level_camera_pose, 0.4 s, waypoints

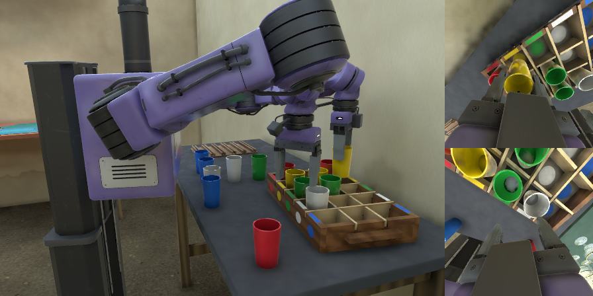R 171 255 720, 0 100 1, 81 0 -58, 74. L 338 241 878, 1 100 0, -57 1 -82, 54. Base. Camera 384, -1 24 97, 100 3 0
R543564430500600501581500442074 L585560470501600500443501418054 B500500500

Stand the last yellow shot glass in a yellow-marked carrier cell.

L584576469500600500443500418052
